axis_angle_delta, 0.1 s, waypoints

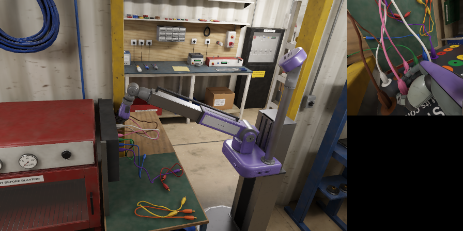R 866 -185 389, 52 -61 -60, -7 67 -74, 32, tips 15 24 122, 23 71 123, 6 71 123, -9 31 77, -18 32 68. Base. Camera 988 1286 1157, -28 -85 -45, -96 28 8

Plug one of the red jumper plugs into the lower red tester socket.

position: -0.6 0.6 0.5; rotation: -0.27 -0.95 0.18 0.3; gripper: 3.2; thumb: 0.0 0.0 0.0; index: 0.0 0.1 0.0; middle: 0.0 0.0 0.0; ring: 0.0 0.0 0.0; little: 0.0 0.0 0.3
base: 0.0 0.1 0.0
